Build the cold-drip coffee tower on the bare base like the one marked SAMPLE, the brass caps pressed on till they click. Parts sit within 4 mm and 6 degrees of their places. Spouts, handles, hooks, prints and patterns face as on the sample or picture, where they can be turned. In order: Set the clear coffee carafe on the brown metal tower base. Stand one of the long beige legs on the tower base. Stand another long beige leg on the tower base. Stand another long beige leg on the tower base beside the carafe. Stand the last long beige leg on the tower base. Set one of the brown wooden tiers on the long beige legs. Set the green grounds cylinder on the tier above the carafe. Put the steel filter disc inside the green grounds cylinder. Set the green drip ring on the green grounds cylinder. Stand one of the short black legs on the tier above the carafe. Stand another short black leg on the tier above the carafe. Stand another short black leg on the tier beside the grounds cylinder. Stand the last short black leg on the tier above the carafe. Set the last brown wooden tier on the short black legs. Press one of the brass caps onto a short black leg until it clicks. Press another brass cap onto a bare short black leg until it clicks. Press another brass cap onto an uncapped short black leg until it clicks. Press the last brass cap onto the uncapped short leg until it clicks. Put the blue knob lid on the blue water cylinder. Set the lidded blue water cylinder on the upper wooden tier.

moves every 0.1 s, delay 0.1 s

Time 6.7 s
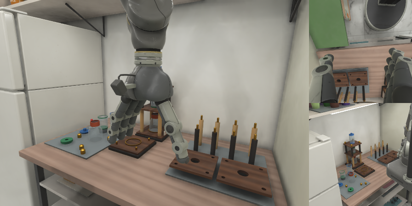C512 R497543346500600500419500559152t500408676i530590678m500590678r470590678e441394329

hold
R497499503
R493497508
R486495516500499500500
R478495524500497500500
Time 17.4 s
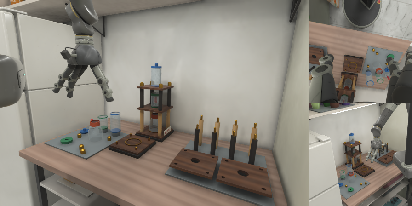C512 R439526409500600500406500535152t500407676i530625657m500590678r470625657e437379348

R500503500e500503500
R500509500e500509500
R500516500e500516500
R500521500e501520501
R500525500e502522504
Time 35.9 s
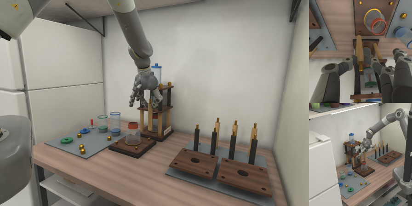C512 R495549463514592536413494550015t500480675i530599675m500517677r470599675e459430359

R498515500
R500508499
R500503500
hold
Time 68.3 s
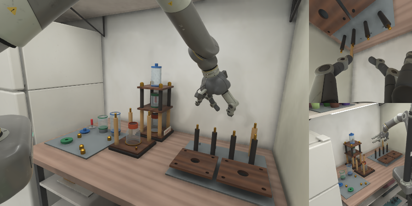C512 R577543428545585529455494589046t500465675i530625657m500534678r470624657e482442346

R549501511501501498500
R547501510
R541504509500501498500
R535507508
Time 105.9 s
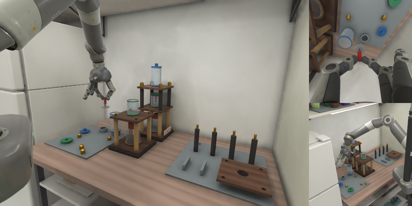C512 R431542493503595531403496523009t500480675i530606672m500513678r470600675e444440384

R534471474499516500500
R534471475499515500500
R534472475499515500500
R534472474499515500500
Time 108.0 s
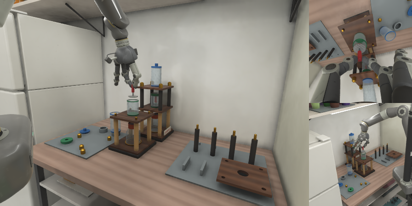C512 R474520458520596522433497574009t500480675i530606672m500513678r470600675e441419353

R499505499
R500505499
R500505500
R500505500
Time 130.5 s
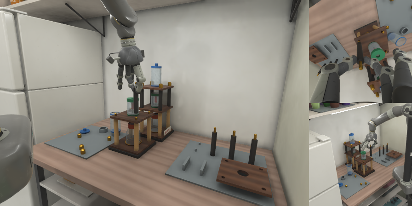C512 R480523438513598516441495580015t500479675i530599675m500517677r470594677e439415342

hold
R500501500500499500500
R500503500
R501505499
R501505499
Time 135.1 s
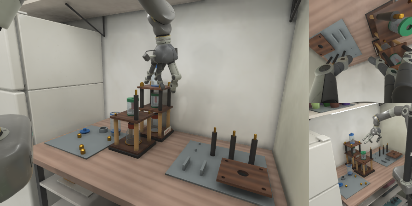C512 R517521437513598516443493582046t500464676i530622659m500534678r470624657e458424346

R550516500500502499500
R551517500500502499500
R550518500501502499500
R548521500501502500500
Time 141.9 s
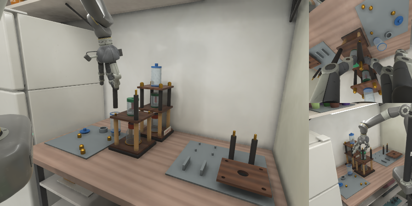C512 R454522452514598516445494583015t500480675i530606671m500518677r470595676e439417348

hold
hold
hold
hold
R500500500
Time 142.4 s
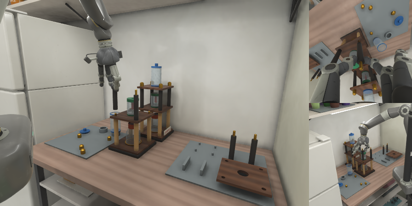C512 R454523452514598517445493583015t500480675i530606671m500518677r470595676e440417349

R500502500
R501504500
R501505500e507502502
R500505500500500501500e507502503
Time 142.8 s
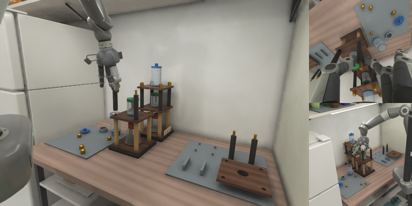C512 R454524452514598517445493583015t500480675i530606671m500518677r470595676e440417350

R500505500e503502503
R500505500
R500505500
R500504500
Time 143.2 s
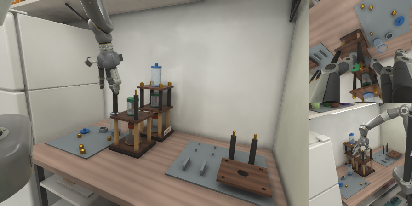C512 R454527452513598517445493583015t500480675i530606671m500518677r470595676e442418350

R500504500
R500505500
R500505500
R500505499
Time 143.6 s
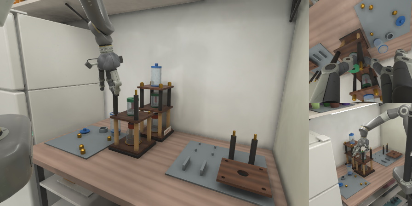C512 R454529452513598517445493583015t500480675i530606671m500518677r470595676e443419351

R500506499
R500507500
R500508500
R500508499
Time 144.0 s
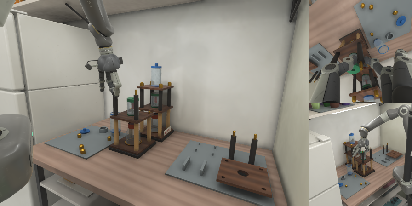C512 R454530452513598517445493583015t500480675i530606671m500518677r470595676e443419352

R500508499
R500508500
R501509500
R501511500
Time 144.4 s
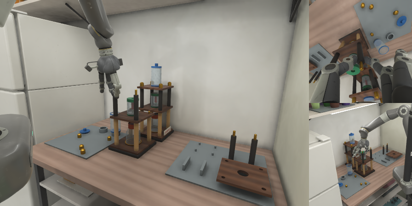C512 R454532452513598517445493583014t500481675i530606671m500518677r470595676e443419352

R501513499
R500500501500500500500
R501500500499500500500
hold
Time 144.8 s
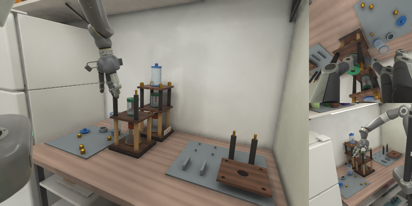C512 R454531452513598518445492583015t500481675i530606671m500518677r470595676e443419352

hold
hold
hold
R500501499499501500500t500519492i500501499m500470486
Rt500506498i500501500m500490497
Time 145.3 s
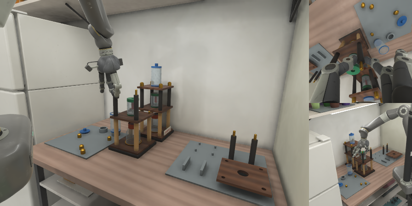C512 R454531452513598517445493583015t500481675i530606671m500518677r470595676e443419352

Rt500499500i500501500m500501500
Rt500498500m500502500
R501501500t500497500m500502500
R500499500t500496500i500501499m500504500r500502499
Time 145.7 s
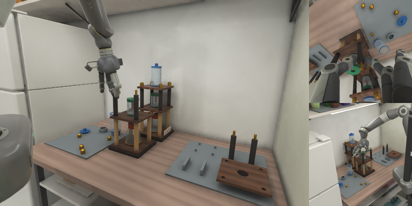C512 R454531452513598516446493584019t500479675i530607671m500521678r470595676e443419352

R500491500t500485500i500508494m500513500r500515492
R502482499t500487500i500511492r500519489
R508473498501500500500m500508500r500519488
R516468497501500499500t500496500i500515488r500516489
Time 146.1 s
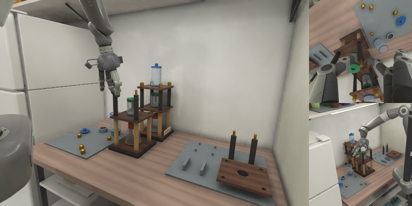C512 R454528452513598516446494584040t500468675i530608670m500531678r470607670e442418351

R526471496r500511491
R536479494501500499500t500499501r500507494
R545488493501500498500i500509492
R550494491501500498500
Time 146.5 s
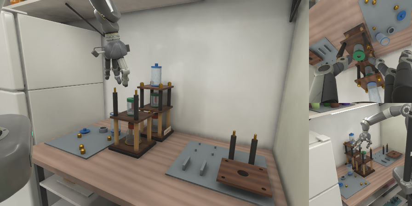C512 R465516450515597518445493583046t500464675i530618663m500534678r470623659e440416345

R551500491501500498500i500505496
R551505491501500497500i500504496
R551507492502500497500i500502498
R551507492502501497500
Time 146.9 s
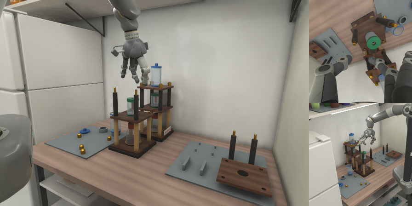C512 R487515445518597519445493583047t500463676i530624658m500534678r470624657e446417343

R550507491502501497500
R550508491
R550508491502500497500
R550508491502500497500
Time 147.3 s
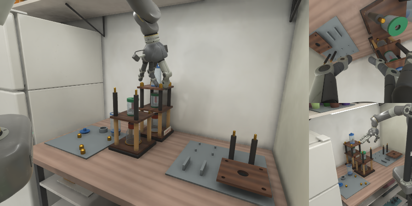C512 R510518441521595521445493583047t500463676i530625657m500534678r470624657e454420342

R550507491502500497500
R551507491502500497500
R551508491502500497500e525514497
R550508491502500497500e526516497
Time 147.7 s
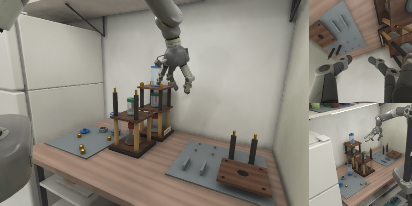C512 R532522437524594524445493583047t500463676i530625657m500534678r470624657e464425342

R550508491502501497500
R550508492502501497500
R550510492502500497500
R549514491502500497500
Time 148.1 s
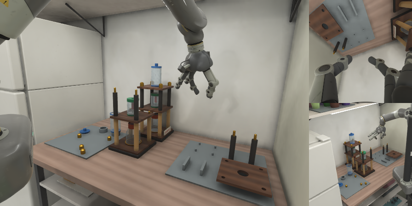C512 R555525432528592526445493583047t500463676i530625657m500534678r470624657e475433341

R547519491502500497500
R544524493502500497500
R538531494501500497500
R532536495501500497500
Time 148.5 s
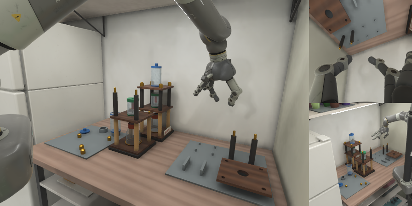C512 R576533428531591528445493583047t500463676i530625657m500534678r470624657e487445341

R523540496
R514540497502500498500
R507534499
R502525500
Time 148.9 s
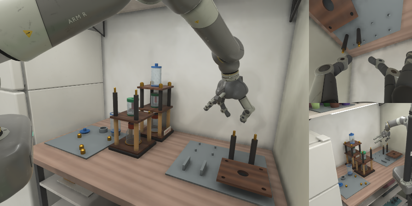C512 R587551426533590529444493583047t500463676i530625657m500534678r470624657e495456342

R500515501500500499500
R499508501
R499503500
hold
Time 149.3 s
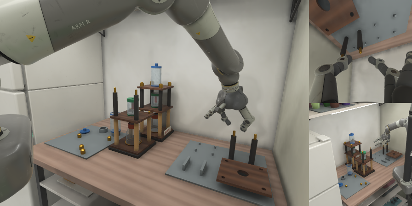C512 R588558426534589530444494583047t500463676i530625657m500534678r470624657e496459343

hold
hold
R499508501t500505500m500496500
R499517501
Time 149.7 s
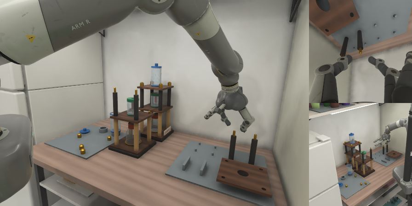C512 R588559426534589530444494583047t500464676i530625657m500533678r470624657e496459343

R500525501t500505500m500496500
R501527500t500505500m500496500
R500523499501501499500t500505500m500496500
R499516500t500505500m500496500
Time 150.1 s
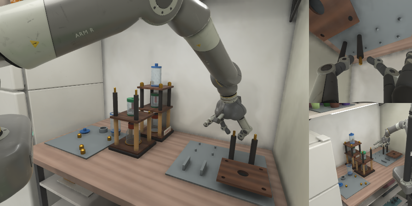C512 R588570426534589530445494583035t500470676i530625657m500528678r470624657e498464345

R499507500500500500500t500505500m500496500
Rt500505500m500496500
Rt500505500m500496500
Rt500505500m500496500
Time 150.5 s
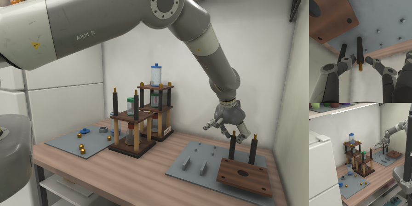C512 R587573426535589530445494583025t500475676i530625657m500524678r470624657e499466345

R500500500t500505500m500496500
Rt500505500m500496500
Rt500505498i500499501m500493498
Rt500515493i500494505m500476490r500495505
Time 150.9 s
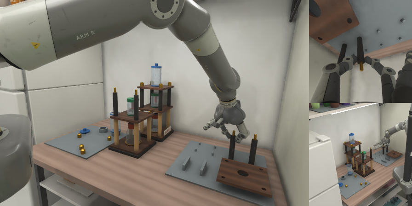C512 R587573426535589530445494583019t500479676i530625657m500521678r470624657e499466345

Rt500524488i500493506m500462480r500493506
Rt500527487i500492506m500459477r500493506
Rt500527487i500492506m500458477r500492506
Ri500492506r500492506
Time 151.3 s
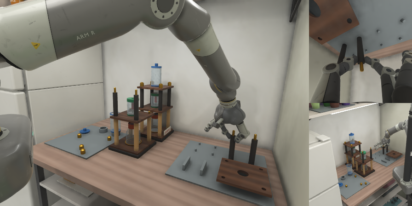C512 R587573426535589530445494583015t500481675i530617663m500519677r470617663e499466345

R500498500i500492505r500492506
R500490500i500492505m500459477r500492505
R498482500i500492505r500493504
R489478499500499500500i500492505r500495503
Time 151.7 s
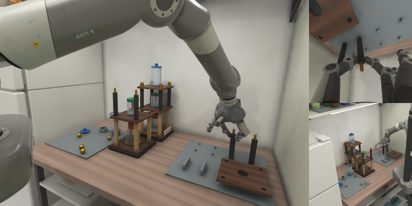C512 R587570426535589530445494583015t500481675i530607670m500519677r470607670e499465345

R478477498500498500500i500492505r500494503
R465477497500497500500
R456478497500497500500
R451479497500496501500i500499500r500495502e477465486
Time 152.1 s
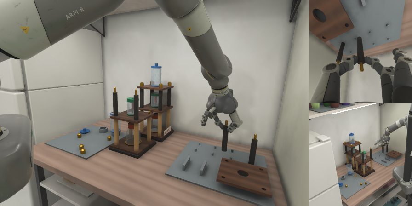C512 R576560425534589531442494581015t500481675i530599675m500519677r470600674e493453342

R450479497500495501500e477467485
R451479497500495501500r500495502
R451478500500495501500i500498501
R451478505499495501500
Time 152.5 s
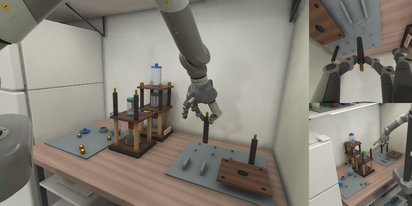C512 R554551425532588534437493577015t500481675i530598675m500519677r470596676e481438337

R452478508499495501500
R453478514500494502500
R455478518500494502500
R457478522500494501500
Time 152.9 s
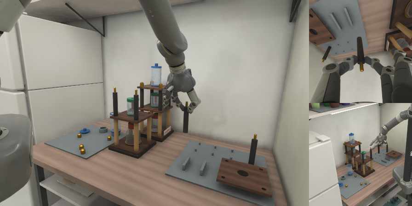C512 R533541430528589536431493572015t500481675i530596676m500519677r470595676e469427335

R458477526500494501500
R460478530500495501500
R463478533500495501500
R464479534500495501500
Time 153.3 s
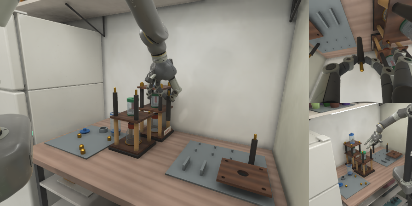C512 R515531442525589538425492566015t500481675i530596676m500519677r470595676e461422337

R465480534500496501500
R467480533500496500500
R470484530500496500500
R477493522
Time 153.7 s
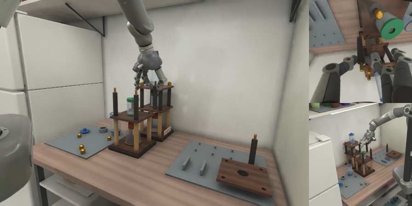C512 R500522457522589540421492561015t500481675i530596676m500519677r470595676e457422343

R486501514
R494505507
R498506502501499500500
hold
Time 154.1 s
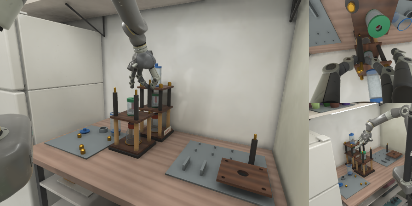C512 R495523463521589540420492560015t500481675i530596676m500519677r470595676e456423348

hold
hold
hold
R500501500
R500503500
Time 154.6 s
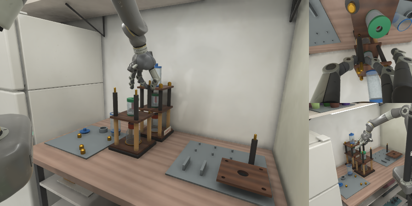C512 R494523463521589541420492559015t500481675i530596676m500519677r470595676e456423347

R500505500
R500505500
R499505500
R499505499
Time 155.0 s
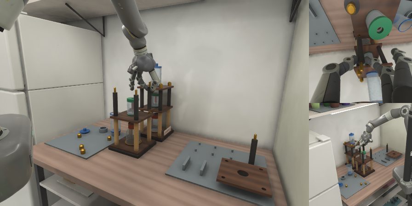C512 R495526463521589541420492559015t500481675i530596676m500519677r470595676e456423348

R500505499
R500505500500501500500
R500505500
R500505500
